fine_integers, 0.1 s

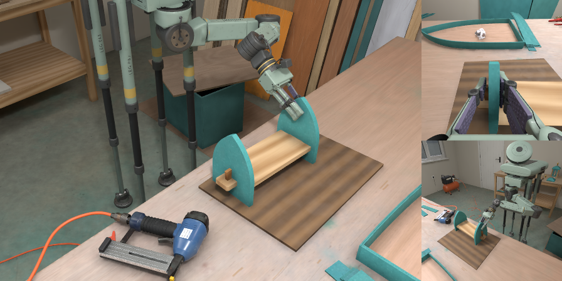R 762 76 161, 84 6 -54, 7 -100 0, 22. Base. Camera 1493 -825 884, -64 49 -59, 62 79 0
76206,7647,16113,-27303,-979,-14829,2178,0,0,0

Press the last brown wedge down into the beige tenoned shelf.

76245,7616,15813,-27301,-983,-14832,2176,-13,9,2
